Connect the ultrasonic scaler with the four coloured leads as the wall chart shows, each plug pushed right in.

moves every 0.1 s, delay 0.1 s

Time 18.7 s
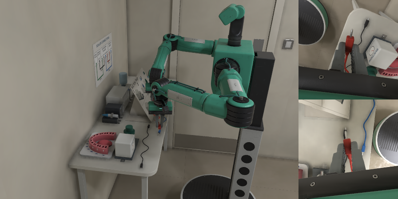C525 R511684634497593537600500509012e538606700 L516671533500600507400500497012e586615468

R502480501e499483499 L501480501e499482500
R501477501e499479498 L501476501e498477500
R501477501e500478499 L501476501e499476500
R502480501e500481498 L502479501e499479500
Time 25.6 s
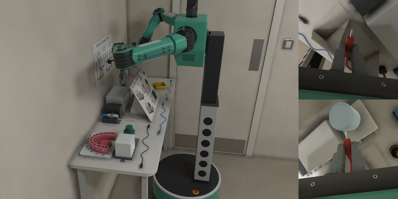C525 R469672767457590498553528580012e528583846 L459666679510599504453501588012e469601588

R506527520492488505500e540525518 L503526533502518498500
R506526520492489504500e537519515 L502526533501518498500
R505524517493490504500e528514510 L502525530501517499500
R504520514494491503500e520511506 L502522527501515499500
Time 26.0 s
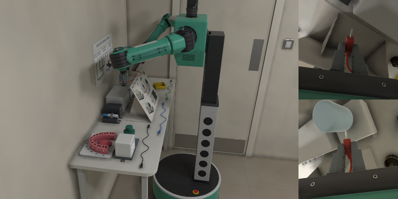C525 R472686777452585476534542584012e547594855 L460679696515599502483501599012e462607604

R504514509495494502500 L501516519501511499500
R503509506497496502500 L502511512501507499500
R502503502 L502505505
L501500500501501500500
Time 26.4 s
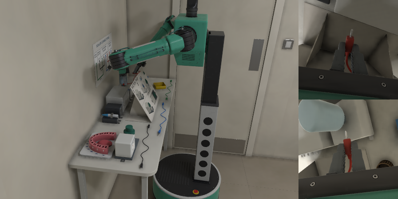C525 R473693782452581466524550583012e554597857 L461686705517598500500500600012e460612615

R501499498500500500500
hold
hold
hold
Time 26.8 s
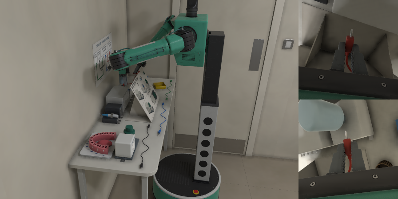C525 R473693782451580465523550583012e554597857 L461687706518598500501499600012e460612615

hold
R501499497 L501499498
R501499496 L501499497
hold
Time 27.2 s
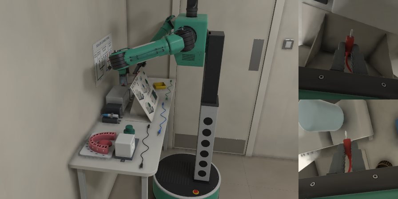C525 R473693782451580465523550583012e554597857 L461687706518598500501499600012e460612615

hold
hold
R502502498499499500500 L503502502500501500500
R504505497497498500500 L505504506500502500500
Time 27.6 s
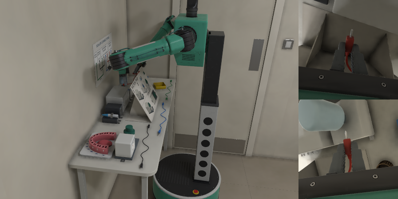C525 R473693781451580465523550583012e554598857 L461687705518598500501499600012e460612615

R505509495496498501500 L507507510499503499500
R507512493494498501500 L509509514499504498500
R509515492492497502500 L513512520500505498500
R510519491491496502500 L514515523501506498500
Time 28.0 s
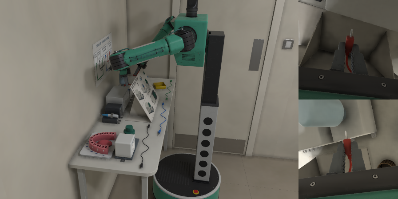C525 R475697780452577459520556581012e554600856 L463690710519598498506500600012e460615620

R511522489490496502500 L514517524500506498500
R510524487490496502500 L513518523500505499500
R508523485492496502500 L511517521500503500500
R505522484494497501500 L509517518501502500500
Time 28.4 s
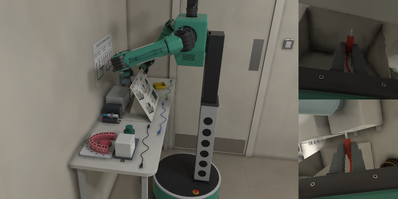C525 R479707776452569445514567573012e553606855 L469698720522597496514500599012e460621632

R502520484496499501500 L506517515501501501500
R501519484497500501500 L504517514
R500517485 L504517514500500502500
R498516486499500500500 L504516514
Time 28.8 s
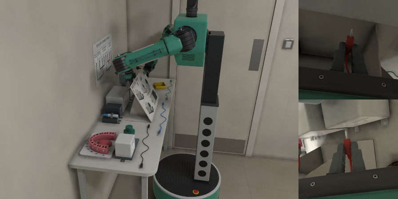C525 R480715770453564440511572568012e552617852 L471705727521598496516500599012e462626640

R498516486 L503516514501500502500e504507518
R498516485 L503517513501500502500
R498515485499500500500 L503516512501500502500
R499513487 L503514511501500502500
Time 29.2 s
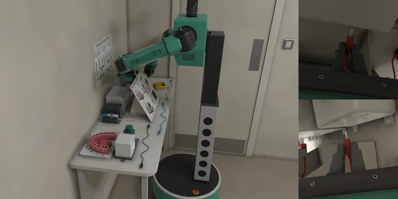C525 R478724763453563438511574567012e550626848 L473713734519598497516500599012e464629648

R500510490 L503511509500500502500
R500507493 L503507506
R501503495 L502503503
hold
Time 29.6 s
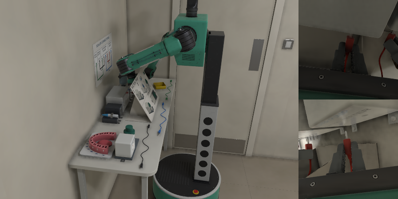C525 R477729759453562438511574566012e549632845 L474719739517599497516500599012e466632653

hold
R501499499
L501500499
R500498498500500501500 L500504499501500501500
R500497497 L500510499501500502500
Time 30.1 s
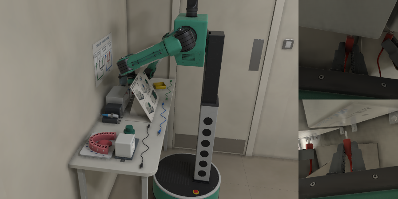C525 R477729759453562438511574566012e549632845 L474719739517599497516500599012e466633653

R501497496500501501500 L499516499501500503500
R500496495 L499519499501500503500
R500496495 L498516499501500504500
R500497496500500501500 L497510500501500504500
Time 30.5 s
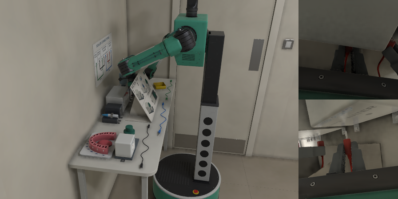C525 R477728758451562438510574566012e551634845 L473726739513599498516500599012e468636654

R501498497 L498505499
L500501499500500501500
hold
hold
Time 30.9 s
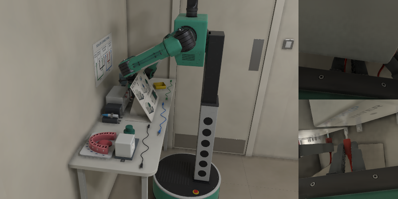C525 R477727757451561438510575566012e551634845 L472729739510600499516500599012e469637654

R500499499
R499500500
R497501501
R496500501 L500499499500500499500
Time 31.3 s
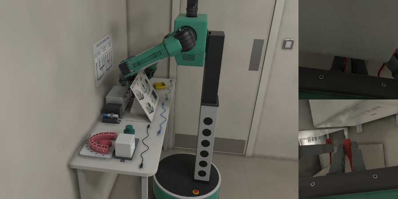C525 R476727757451561438510575566012e551634845 L472729740510600499517500599012e469637655

R497500500 L500499499500500498500
R498500499 L500499499
R499499499 L499499499
R498498499 L497499499500500501500
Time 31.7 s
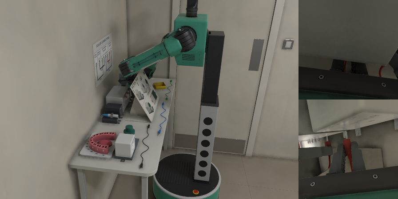C525 R475728758451561438510575566012e549634844 L472729740512599499516500599012e469637655

R496499500 L496499499500500502500
R495499500 L495500499501500503500
R495499499 L495500500
R493498500 L494500500500500502500
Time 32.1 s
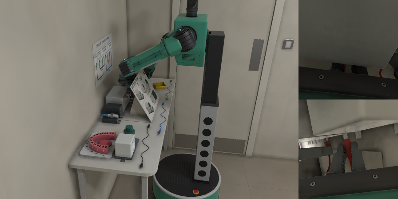C525 R473728758451561438510575566012e547633844 L470729740509600499517500599012e469637655

R493498500 L493500500500500503500
R491498500 L492500500
R491498500 L492499500
R490498501 L490499500
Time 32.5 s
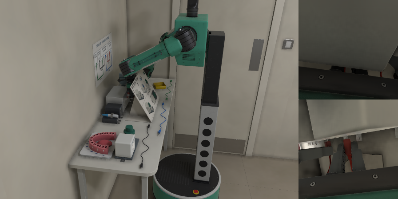C525 R472728759452562438510575566012e544631843 L469729740507600499517500599012e469637655

R488498501 L488499501
R486498501 L487500501
R486498501 L488499501e498495503
R485498501 L486500501
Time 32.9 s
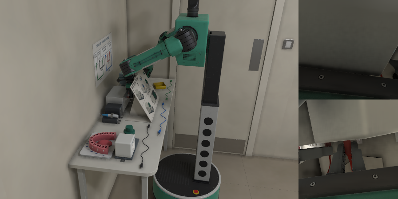C525 R470728759452562438510574566012e541630843 L468729740508600499517500599012e469637656

R498501499500500500500 L498501500500500500500
R498499499500501501500 L498500499501500501500
hold
hold
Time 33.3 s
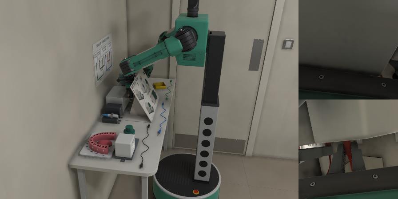C525 R470728759452562437510575566012e541630843 L468729740508600499517500599012e469636656

hold
hold
R497498499500501502500 L497500499500500502500
hold
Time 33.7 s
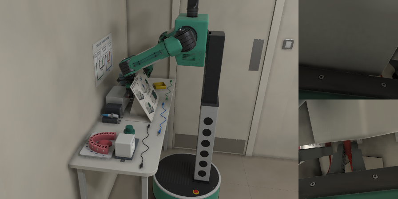C525 R470728759452562437510575566012e541630843 L468729740508600499517500599012e469636656

L497499499
hold
hold
R500498499 L500499499
R502498499501500501513 L502499499501499501513
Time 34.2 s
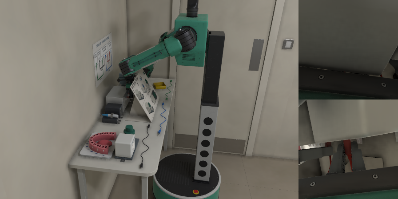C525 R470728759451561438510575566012e543631843 L468729740507600499517500599012e469636656

hold
L502498498500500500500
R504495501 L502491498500500499500
R506491505 L502482499500500498500
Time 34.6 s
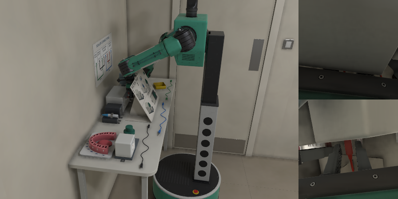C525 R470728759451561438509574566025e544632844 L468729740507600499516499599025e468636655

R508487509500501500500 L503472498499499497500
R510484512500501498500 L503465495499499496500
R511483514501503495500 L500458490500500496503
R510484515502505492500 L496454484500500497500
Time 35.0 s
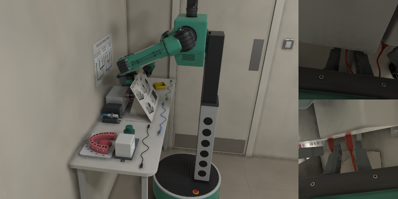C525 R473723763451562439511574566025e547626847 L469718739511599499515500599025e466631652

R510489514503506489500 L494455475e488475473
R508491513503506488500 L493461466500499499500e490477466
R507492511503506488500 L492475457500498499500e494483459
R507492511503507488503 L493488449499498499500
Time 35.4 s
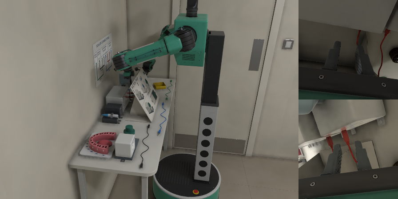C525 R477718770456571445527569567025e546615851 L466699730513599499515499599028e460621640

R508492511503507488500 L493496445499498500500
R509492512503506488500 L494498445500498500500
R508492512504506488500e486476498 L494499446500498500500
R508492512504507487500e495485500 L493499445500497500500
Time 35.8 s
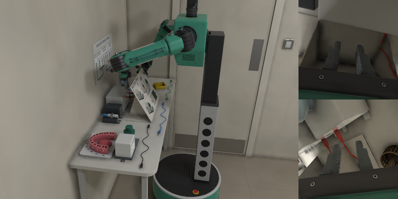C525 R480715775465580451546560566028e542604852 L462696707513599499511499599028e461617618

R511492510503507488500e501492501 L494499446500497500500
R513493509504507488500e508497504 L494499445500498500500
R519495506505507489500e511503504 L494499445499498500500
R525497502506507490500e513507504 L494499446499497500500
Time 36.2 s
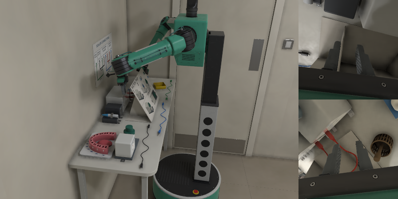C525 R484712781476588459563546563028e544600853 L458696684513599500508499600028e467614596

R531499500508507491500 L494499446500497500500
R537502497510507492500 L496499445500496501500
R539503494510507493500 L502501445500493501500e527489464
R540503493510507494500 L509504449499490500500
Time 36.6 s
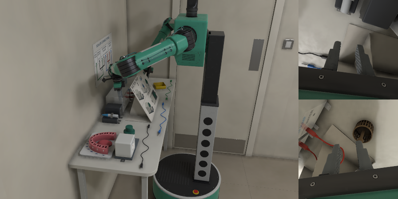C525 R497712781486595472574529560028e549602855 L455696661513599500503499600028e477609578

R541503492510507495500 L517506458499486500500
R540503492510507495500 L524508469500483501500
R537504490510508495500 L528509480500481501500
R535505486510509495500e482519489 L531509487499481501500
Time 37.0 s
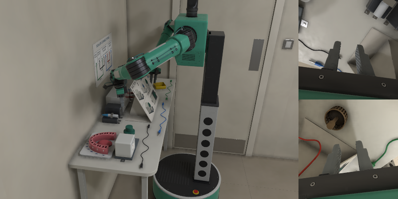C525 R512713777491599485582516556028e551607855 L460698643512599502486500599028e490606563

R530506482510509496500 L531509490499481501500
R526507478510510497500 L531510491500481501500
R521507474509511498500 L532510491500481500500
R516508471509511500503 L532509491500482500500
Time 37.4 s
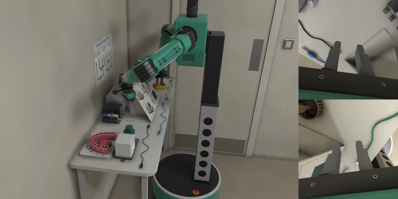C525 R527716769498600503590500544028e542617849 L474703637509599505455500589028e499607556

R510509469508511501500 L531509492499482501500
R507510466508511501500 L532510492499481501500
R504510465508512502500 L532510492500481501500
R503509465507512503500e477534456 L532509491500481500500e515497492
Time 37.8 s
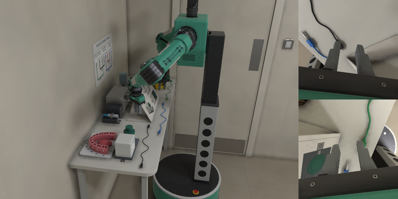C525 R532720756500599516596495528031e530634835 L487707633507600506432500573028e507608552

R503509465507512503500 L533511491500481500500
R502510464507511503500 L535514493500482501503
R502510465507511502500 L539520494500482501500
R503509467507511502500e487522455 L541524495500482500500
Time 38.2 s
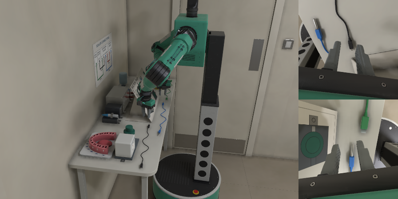C525 R532724740501596527599497510031e521649815 L501713629504600507414500551031e514607548

R503508471506510503500e482511457 L539527496500484500500
R502506476504508502500e482504463 L535526498500487500500
R501504483503506501500e486501473 L527521500500491500500
R501503489502504501500e491500481 L518514501500494500500
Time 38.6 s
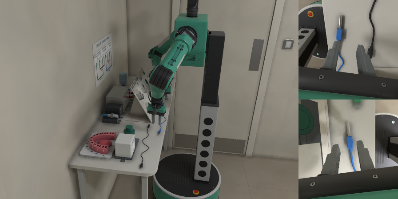C525 R533728727503593536600499495031e515655797 L518724626502600508404499529031e517613548

R501501495501502501500e495499490 L510507501
hold
hold
hold
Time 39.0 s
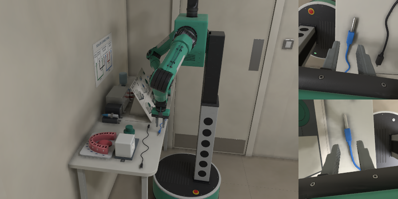C525 R533729724504592538600500491031e512655792 L522728626501600508403499524031e518616549

hold
L501499501
R501500502 L501499502
R501500503
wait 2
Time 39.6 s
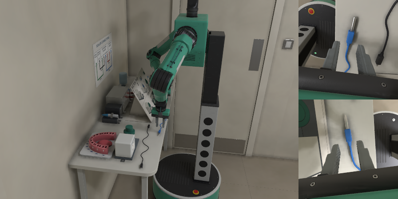C525 R533729724504592538600500491031e512655792 L522728626501600508403499524031e518616549

hold
R502505503500500500497 L501505502499500500497
R503510506500500500495 L500511503499501500495
R503515509 L500516505
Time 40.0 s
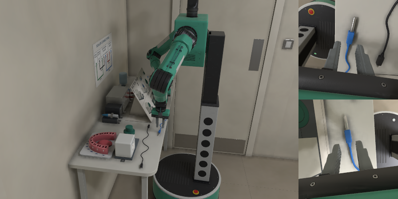C525 R533730725504592538600500491026e512655792 L522730626502600507403500524026e517617550

R502518510499500501500 L500518504
R501516508 L500516503
R502511505 L501512502
R502505503
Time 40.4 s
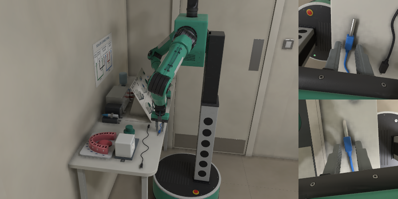C525 R533737729503593538600500491026e515657795 L522737628502600507403500525026e515623553

L501501501
L501499500500500500500
R501500501500500500474 L501499501500500500474
hold
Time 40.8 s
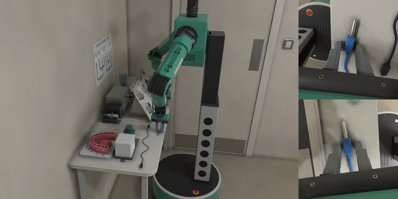C525 R534738729503593537600500491026e515657795 L522738628502600507403500525024e515624553

hold
hold
L501499500
hold
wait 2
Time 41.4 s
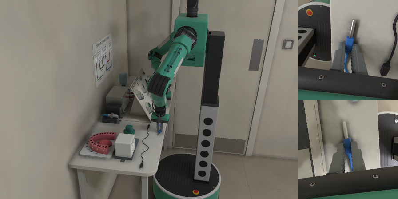C525 R534738729503593538600500491012e515657795 L522738628502600507403500525012e515624553

R500492500 L498492502500501500500
R499483500 L495484502
R497472501500499500500 L492473503500502500500
R495463503 L488464505500503500500
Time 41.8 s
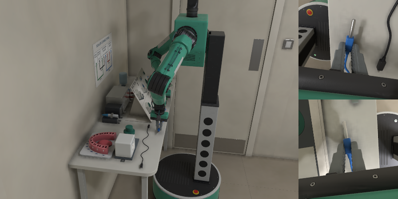C525 R533733729503593537600500491012e514656795 L520734628502600507403500526012e515622552

R491456503500498500500e480475505 L484457507500503500500
R489452505500497500500e472465504 L481454509500504500500
R485451507499496500500e474462508 L479453511500505500500
R482453509498495499500e474455510 L478455513500505500500
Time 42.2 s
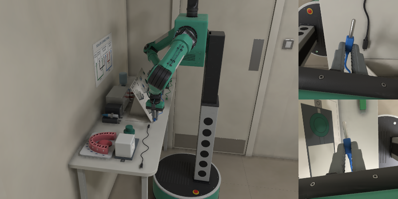C525 R528714731501593537600501495012e506645798 L512715631502600507405500532012e515613549

R481454511498495499500e478452513 L477456514500505500500
R480454511498495500500 L476456514500505500500
R479454512497495500500 L476456515500505500500
R479455512497494499500e492452520 L477456515500505500500
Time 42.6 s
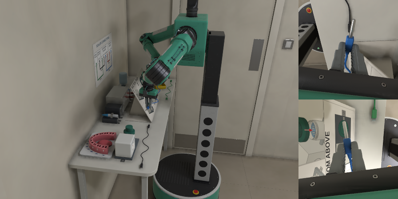C525 R519694735499594533600500503012e498626804 L502696637503600507408500539012e513606548

R479455512497494499500e492445517 L476456515500506500500
R478455511497494500500e498449520 L475457515500506500500e480489508
R476456514497493500500 L474458517500506500500
R474459517498492500500 L472460520500507500500
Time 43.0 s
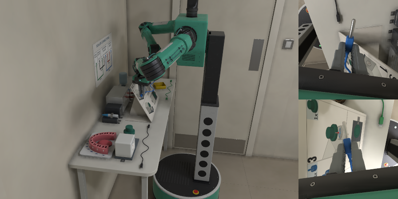C525 R509675740496596528599500513012e496605813 L491677644504600507412500547012e507602551

R471464522498491500500 L470465525500509500500
R469470525498489501500 L468471528500511500500
R466477528498487502500 L467478532501513499500
R464483531498486502500 L465483535501514499500
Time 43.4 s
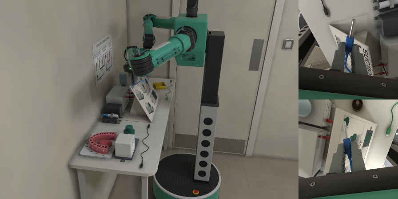C525 R498662748492597524597501525012e504590826 L479664653505600507418500557012e494600559

R463488533498485502500 L464488536501515499500
R464492534499484503500 L465492537502516499500e464499538
R468498533498484504500e532503526 L469497537502516499500
R473505531497484505500e532508523 L474503536502517500500
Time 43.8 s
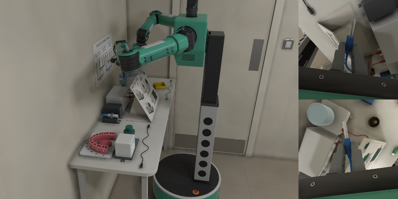C525 R479656764483597518587506549012e517585839 L462659671510599507436501576012e478600574

R481514527496483506500e533510523 L483512534501517499500
R489522522495483507500 L491520530501517498500
R496529518494484507500 L498527526502517498500
R502534515493485507500 L503532523502516498500
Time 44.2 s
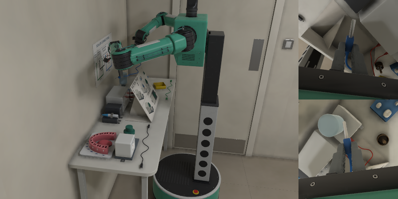C525 R472664775471596506572518568012e532589849 L455665685515599506458501591012e468603590

R504536513493485507500 L506534522501516498500
R505536513493485507500 L506534521501516498500
R505534512493486506500 L505530519501514498500
R505530510493488506500 L505525515501511499500
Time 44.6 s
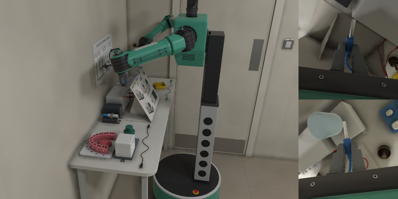C525 R473679781462592488553532579012e548596855 L457680695520598503481501598012e464611601

R504523507495491505500e513503504 L504518510501508499500
R503514504497493503500e506501502 L503511506501506499500
R502506501e501501500 L502505502
hold
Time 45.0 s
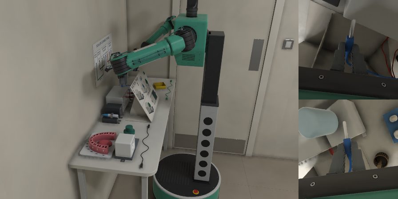C525 R474688785458588477540540582012e555598857 L458688700522597502492500600012e463616608

hold
hold
hold
hold
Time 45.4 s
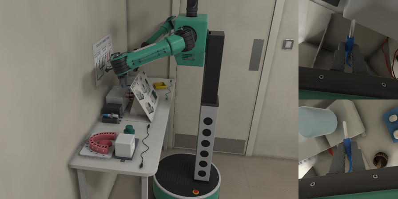C525 R474688785458588477540540582012e555598857 L458688700522598502492500600012e463616609

R501499498
R501498497 L501499498
R501498497
L501499498
hold
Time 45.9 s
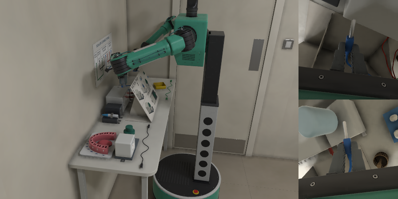C525 R474688784459588477540540582012e555598857 L458688699522598502492500600012e463616608

hold
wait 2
R504504497499498501500 L505502505500502499500
R508510496498496502500 L511506513500505496500
R512518495497494503500 L519511522500508493500
